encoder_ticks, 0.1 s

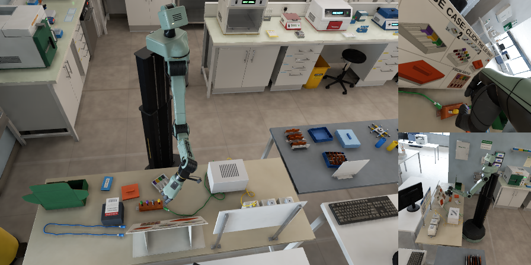R joints 44 24 87 -35 -93 28, 411 -489 186, -33 2 -94, 6 -100 -5, 11, tips 22 35 128, 23 78 131, 8 52 89, -13 48 79. Torso joints 821. Base. Camera 893 -1016 1571, -34 56 -75, 82 58 6
2553,2322,3034,1649,992,2366,11,22,35,128,23,78,131,8,52,89,-13,48,79,821,0,0,2048

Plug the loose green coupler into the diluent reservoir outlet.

2561,2316,3032,1628,1029,2328,11,22,34,128,23,78,131,8,52,89,-13,48,80,821,0,0,2048
